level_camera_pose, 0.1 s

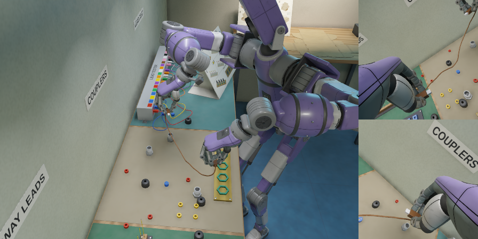R -47 672 948, -2 100 0, -100 -2 -10, 8, tips 15 35 124, 24 57 125, 7 58 125, -10 43 56. L 106 669 671, -1 100 0, 100 1 -7, 8, tips 15 -35 124, 24 -58 125, 6 -58 125, -10 -43 55. Base. Camera 966, 0 60 80, 100 1 0
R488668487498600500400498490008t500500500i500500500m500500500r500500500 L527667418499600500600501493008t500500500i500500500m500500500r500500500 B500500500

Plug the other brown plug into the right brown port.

R488671493498600502400498507000t502513496i499493498m499495497 L530671423499600500599501485000t502485495i498509497m499508496r500501500
